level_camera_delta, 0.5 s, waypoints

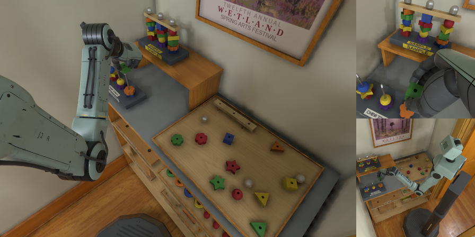R -225 476 690, -34 90 27, 72 6 69, 28, tips 20 34 148, 31 82 150, 8 81 150, -13 51 67. Base. Camera 678, 0 76 64, 100 0 0

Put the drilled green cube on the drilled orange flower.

R494519506500501500485t502521494i499489497m500488496r500500500 B500500500
